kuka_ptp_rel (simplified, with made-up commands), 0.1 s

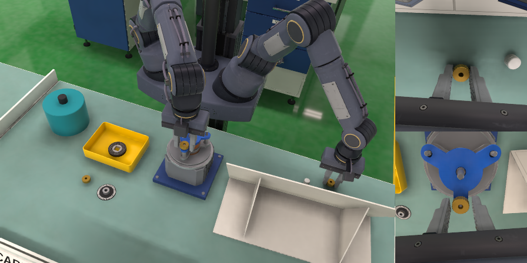R joints -51 56 -22 60 2 79 -150, 488 113 177, 0 0 -100, -9 100 0, 31. L joints 11 33 -53 98 21 44 -67, 326 534 16, 0 0 -100, 1 -100 0, 24. Torso joints 477. Base. Camera 1066 334 916, -64 -21 -74, -36 93 4

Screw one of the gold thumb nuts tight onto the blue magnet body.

R: PTP_REL {A1 0.48, A2 0.09, A3 1.04, A4 -0.45, A5 -0.97, A6 0.38, A7 -3.86}
L: GRIP(0.5)
